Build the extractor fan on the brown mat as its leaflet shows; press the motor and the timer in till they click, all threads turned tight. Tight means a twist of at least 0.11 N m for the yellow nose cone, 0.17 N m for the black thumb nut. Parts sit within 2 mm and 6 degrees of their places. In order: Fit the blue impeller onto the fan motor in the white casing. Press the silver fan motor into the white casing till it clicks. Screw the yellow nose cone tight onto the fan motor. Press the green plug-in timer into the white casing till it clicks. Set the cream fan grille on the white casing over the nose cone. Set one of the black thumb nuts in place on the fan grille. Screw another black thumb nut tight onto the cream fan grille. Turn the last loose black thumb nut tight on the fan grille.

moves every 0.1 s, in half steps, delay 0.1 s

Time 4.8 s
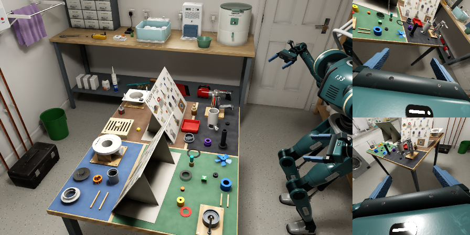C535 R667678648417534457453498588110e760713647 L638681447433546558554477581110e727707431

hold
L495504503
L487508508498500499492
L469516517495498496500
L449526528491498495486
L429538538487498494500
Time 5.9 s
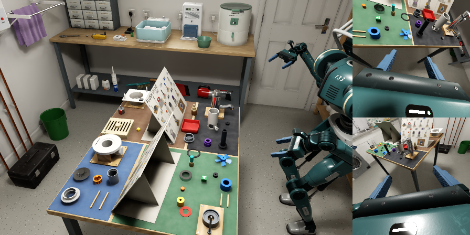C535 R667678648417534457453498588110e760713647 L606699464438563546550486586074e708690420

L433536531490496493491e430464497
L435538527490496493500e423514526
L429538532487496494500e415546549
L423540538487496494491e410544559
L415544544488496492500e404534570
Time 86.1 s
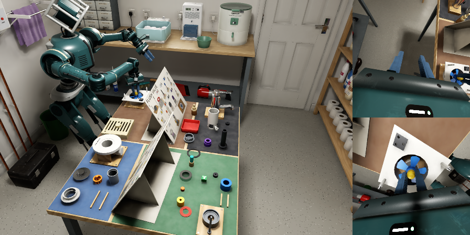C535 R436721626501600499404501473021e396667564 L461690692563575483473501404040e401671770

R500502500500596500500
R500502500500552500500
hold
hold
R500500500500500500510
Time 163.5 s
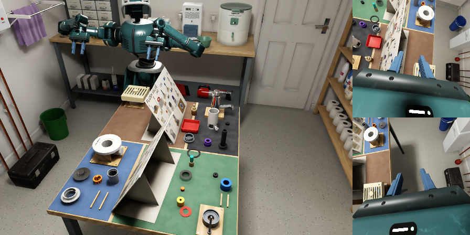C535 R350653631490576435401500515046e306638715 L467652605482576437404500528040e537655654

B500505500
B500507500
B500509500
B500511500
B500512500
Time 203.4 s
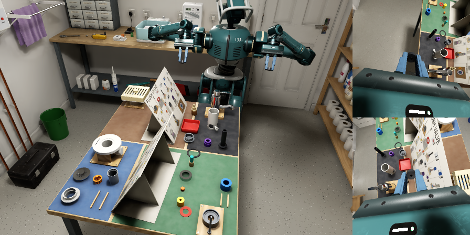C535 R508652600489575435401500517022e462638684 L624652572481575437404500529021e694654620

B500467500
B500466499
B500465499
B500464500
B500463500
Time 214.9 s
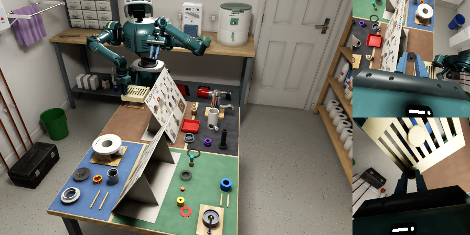C535 R418714615499600499566500425022e366649669 L468652609480575437405500530021e540654656

R501502498498612499500e501488503
R499502497498612499500
R499502497498612499500
R499502497498612499500
R499502497497612501500
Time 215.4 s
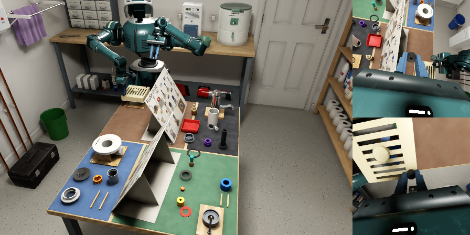C535 R418714615499600499465499406022e367647669 L468652609480575437405500530021e540654656

R499502497497612501500
R499502497497612501500
R498502499497612501500e504484501
R498504499497612501500
R498504499497612501500
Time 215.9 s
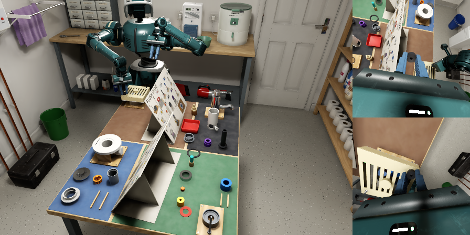C535 R418714615499600499401499486022e368644669 L468652609480575437405500530021e540654656

R498504499497610501500
R498504499500610500500
R498504499500612500500
R498504499500612500500
R498504499500612500500e510482503
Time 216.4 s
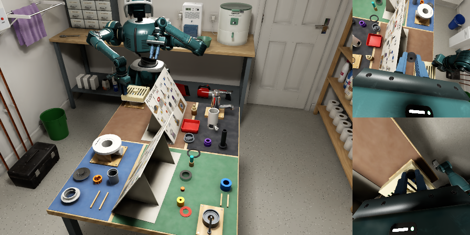C535 R417714615499600499439500580022e369641670 L468652609480575437405500530021e540654656

R498504499499612502500
R498504499499612502500
R498504499498604499500
R498504499498564499500
R498504499499522502500
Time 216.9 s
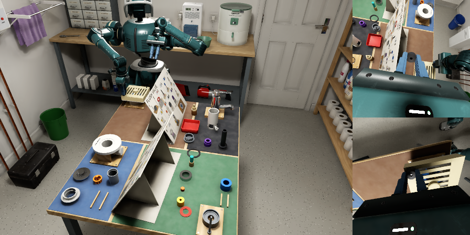C535 R417714615500600499534501594022e372637670 L468652609480575437405500530021e540654656

hold
hold
R500500500500500500500
hold
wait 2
R500500500500500500510
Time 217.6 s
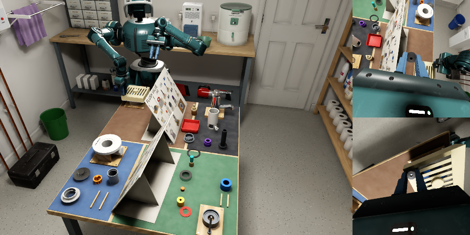C535 R417714615499600499538501592022e372637670 L468652609480575437405500530021e540654656

hold
hold
hold
R500500500500496500500
R500502500500458500500
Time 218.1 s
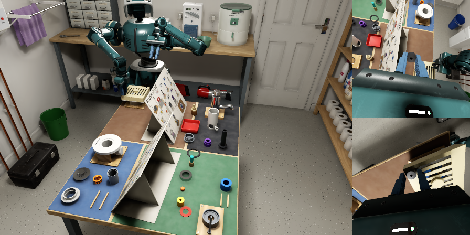C535 R417714615499600499537501593032e372637670 L468652609480575437405500530021e540654656

R500504500500414500500
R500504500500392500500
R500502500500386500500
R500500500500384500500
R502500501500384500500
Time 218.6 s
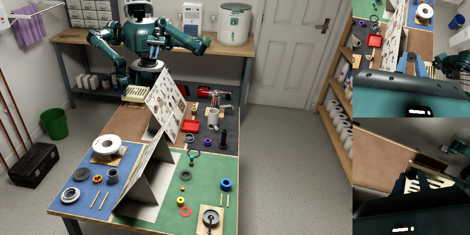C535 R417715615499600499444501583032e369641670 L468652609480575437405500530021e540654656

R500500500500386500500
R500500500500384500500
R500500500500386500500
R500500500500386500500
R500500500500386500500e501504498
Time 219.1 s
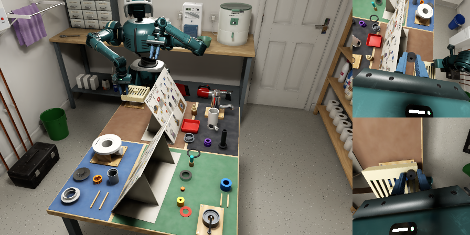C535 R418715615500600499401499488032e367645669 L468652609480575437405500530021e540654656

R500500500502386501500
R500500500500386500500
R502500501500386500500
R500500500500386500500
R500500500502384501500
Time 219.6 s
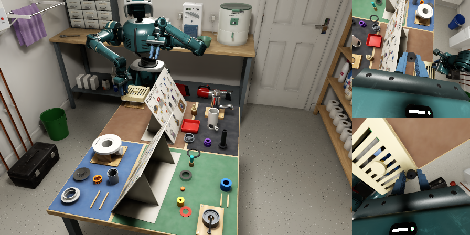C535 R418715615499600499465499406032e367647669 L468652609480575437405500530021e540654656

R498500499502384501500
R500500500500384500500
R500500500501386498500
R500500500501386498500
R498500499500386500500
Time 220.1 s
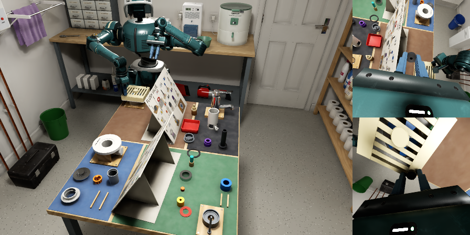C535 R418715615500600499568500427032e366650669 L468652609480575437405500530021e540654656

R500500500500386500500e503498499
R500500500502386501500
R500500500500386500500
R500500500500402500500
R500500500499422502486
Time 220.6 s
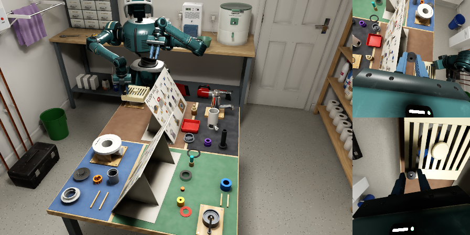C535 R417715615499600499598501522032e366651669 L468652609480575437405500530021e540654656

R502500501500452500500
hold
R500500500500498500492
R500500500500502500500
R500500500500538500500
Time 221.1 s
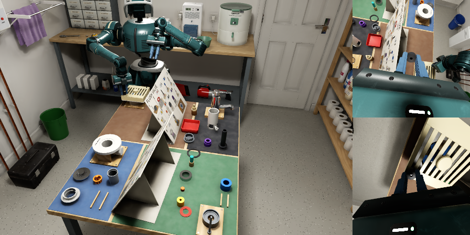C535 R418715615499600499591501542022e366651669 L468652609480575437405500530021e540654656

R500500500500586500504
R500502500500608500500
R500502500500612500500
R500502500500612500500
R500502500500614500500
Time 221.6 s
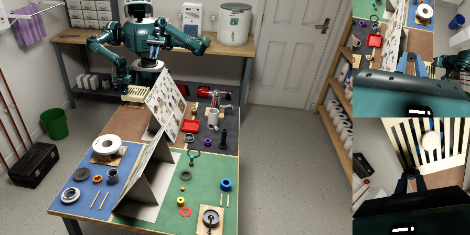C535 R418715615499600499586500450022e366651669 L468652609480575437405500530021e540654656

R500502500500612500500
R500502500499612502500e504488501
R500502500499614502500
R500502500500612500500
R500502500500614500500
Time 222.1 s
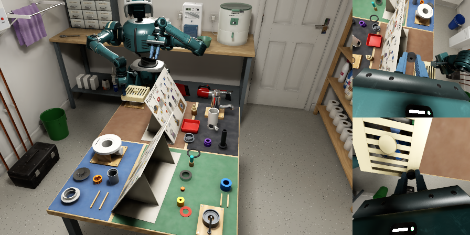C535 R418715615500600500496500400022e367648669 L468652609480575437405500530021e540654656

R500502500499612502500
R500502500500614500500
R500502500500614500500
R500502500499612502500e506484502
R500502500499612502500
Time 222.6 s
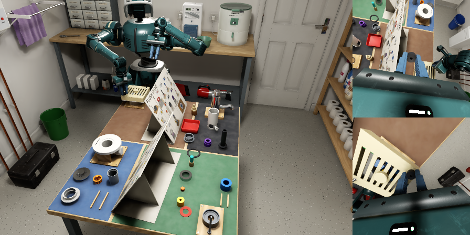C535 R418715615500600499410500457022e367646669 L468652609480575437405500530021e540654656

R500502500499612502500
R500502500499612502500
R500502500499612502500
R500502500499612502500
R500502500499614502500
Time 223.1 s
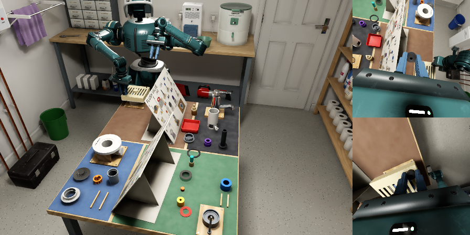C535 R418715615500600499419500558022e369643669 L468652609480575437405500530021e540654656

R500502500499614502500
R500502500499612502500
R500502500500612500500e512482502
R500502500500614500500
R500502500499610502500
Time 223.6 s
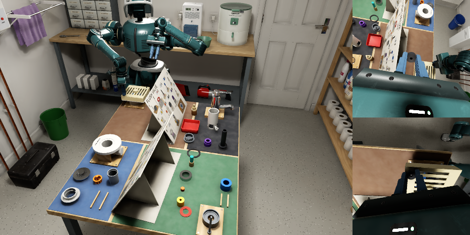C535 R418715615499600499514501599022e371638670 L468652609480575437405500530021e540654656

R500502500499574502500
R500502500500528500500
hold
R500502500500500500500
hold
R500502500500500500510
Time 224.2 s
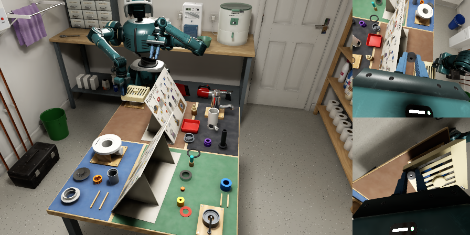C535 R418715615499600499546501589022e372637670 L468652609480575437405500530021e540654656

hold
hold
hold
R500500500500496500500
R500500500500458500500
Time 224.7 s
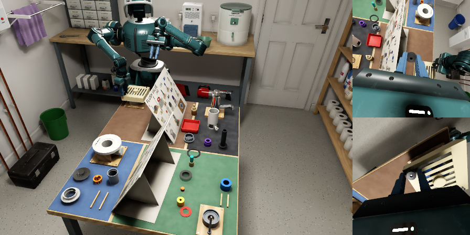C535 R418715615499600499545501589032e372637670 L468652609480575437405500530021e540654656

R500498500500412500500
R500498500500390500500
R500500500500384500500
R500500500500382500500
R500500500500384500500
